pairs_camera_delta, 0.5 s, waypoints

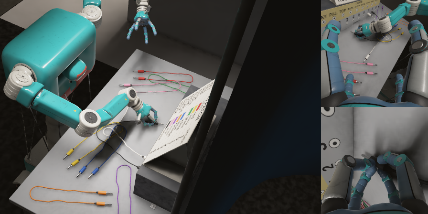R -31 72 1936, 60 60 53, -45 -30 84, 11, tips 0 -8 118, 15 0 121, 0 17 122, -4 0 116. L -96 -363 1937, -1 95 -31, -32 -30 -90, 126, tips 0 73 123, 73 0 123, 0 -73 123, -73 0 123. Base. Camera 1513, 13 -66 -74

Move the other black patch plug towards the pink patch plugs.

R: position x=-29 y=-62 z=-52 rotation rx=+1.5 ry=-5.6 rz=-7.0 grip=-11 thumb thumb_x=+0 thumb_y=+5 thumb_z=-3 index index_x=-21 index_y=+0 index_z=-13 middle middle_x=+0 middle_y=-22 middle_z=-14 ring ring_x=+7 ring_y=+0 ring_z=-5 | L: rotation rx=+0.0 ry=+0.0 rz=+0.0 | base forward=+0 left=+0 turn_left=+0.0
